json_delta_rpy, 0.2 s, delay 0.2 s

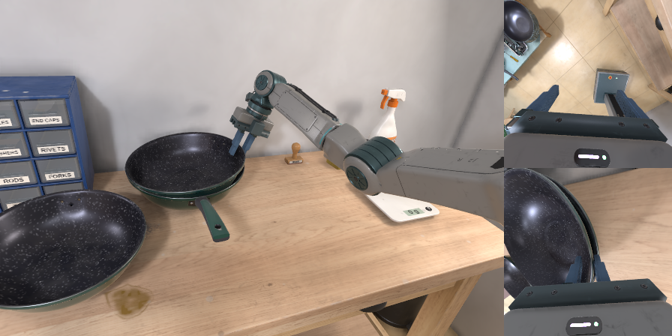R 710 -614 117, 28 28 -92, -62 -68 -39, 22. L 450 378 355, 0 0 -100, 0 -100 0, 110. Camera 343 140 555, 33 -80 -50, -90 -43 8

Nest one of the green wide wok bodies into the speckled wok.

{"right": {"position": {"x": 0.2, "y": 0.3, "z": 2.4}, "grip": 0.49}}
